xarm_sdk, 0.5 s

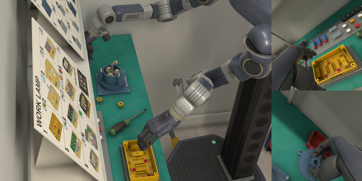R 579 -313 855, -1 0 -100, 100 4 -1, 19, tips 15 29 124, 24 61 125, 6 63 125, -10 42 56, -22 42 51. L 426 247 939, 0 0 -100, -100 0 0, 96, tips 15 12 123, 21 -106 124, 4 -106 125, -13 -107 122, -28 -104 102. Base. Camera 794 1168 2146, -21 -68 -70, -96 27 3
right.set_servo_cartesian([579.0, -313.3, 854.5, -179.5, -0.3, 92.0])
right.set_gripper_position(164)
right.move_thumb(15.1, 28.6, 124.3)
right.move_index(23.6, 61.3, 125.1)
right.move_middle(5.8, 62.9, 125.5)
right.move_ring(-10.3, 42.0, 56.4)
right.move_little(-21.7, 41.8, 51.2)
left.set_servo_cartesian([426.0, 246.6, 939.2, 180.0, -0.1, -90.0])
left.set_gripper_position(850)
left.move_thumb(15.1, 12.0, 123.1)
left.move_index(21.1, -105.7, 124.2)
left.move_middle(4.0, -106.2, 125.3)
left.move_ring(-12.5, -106.9, 121.5)
left.move_little(-28.1, -104.4, 102.2)
base.move(0.0, 0.0, 0.0)

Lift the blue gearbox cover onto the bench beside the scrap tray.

right.set_servo_cartesian([581.1, -315.3, 817.8, -179.8, 0.2, 88.9])
right.set_gripper_position(32)
right.move_thumb(16.1, 48.6, 117.3)
right.move_index(22.1, 52.5, 122.0)
right.move_middle(6.0, 52.0, 121.4)
right.move_ring(-10.5, 42.2, 56.1)
right.move_little(-21.4, 41.8, 51.3)
left.set_servo_cartesian([425.7, 246.8, 939.1, 180.0, -0.1, -90.0])
base.move(0.1, 0.0, 0.0)
